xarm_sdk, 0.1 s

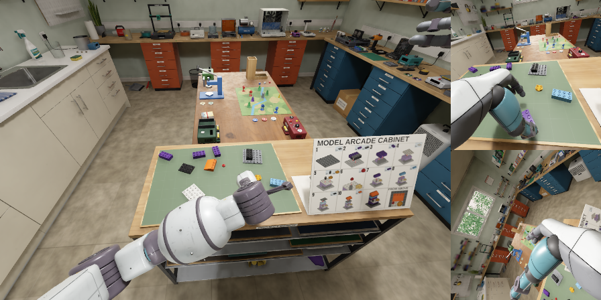R 519 -417 617, 72 69 -12, 61 -70 -38, 119, tips 21 -14 152, 30 130 154, 6 130 155. L 518 -151 77, 15 -37 -92, -94 -35 -1, 52, tips 21 -9 153, 22 -107 155, 8 -54 93. Camera 140 -6 670, 73 -5 -69, -7 -100 0
right.set_servo_cartesian([519.0, -417.2, 617.0, -107.3, -66.5, -30.2])
right.set_gripper_position(850)
right.move_thumb(21.3, -13.6, 151.9)
right.move_index(30.0, 129.6, 153.6)
right.move_middle(5.7, 130.2, 154.5)
left.set_servo_cartesian([517.5, -150.9, 76.8, -179.4, -23.2, -69.5])
left.set_gripper_position(369)
left.move_thumb(21.3, -8.7, 153.3)
left.move_index(21.5, -107.1, 155.1)
left.move_middle(8.4, -54.4, 93.0)

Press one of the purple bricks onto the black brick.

right.set_servo_cartesian([519.2, -417.2, 617.1, -107.3, -66.6, -30.2])
left.set_servo_cartesian([505.5, -151.2, 67.1, -179.2, -25.0, -63.1])
left.set_gripper_position(367)
left.move_thumb(21.4, -9.0, 153.2)
left.move_index(21.5, -107.3, 155.1)
left.move_middle(8.4, -54.3, 93.1)
